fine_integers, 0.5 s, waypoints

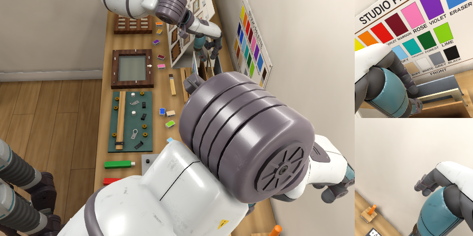R 518 -571 541, 0 0 -100, 100 0 0, 119, tips 21 -14 152, 30 130 154, 6 130 155. L 758 155 160, 11 -3 -99, -99 -1 -11, 2, tips 21 -42 153, 24 -75 155, 9 -54 93. Base. Camera 285 -734 988, 25 60 -76, 94 -34 4
51786,-57074,54052,-22208,-22218,50,11900,2126,-1357,15191,2996,12957,15361,573,13025,15452,75771,15467,15962,-21925,21734,-1529,235,2115,-4179,15314,2373,-7462,15510,860,-5446,9299,0,0,0

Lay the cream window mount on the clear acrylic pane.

51767,-57049,54080,-22206,-22218,27,11900,2124,-1353,15192,2996,12954,15362,572,13023,15453,77274,14847,15524,-21806,21616,-1952,200,2123,-4196,15287,2392,-7491,15464,862,-5457,9328,-11,19,1
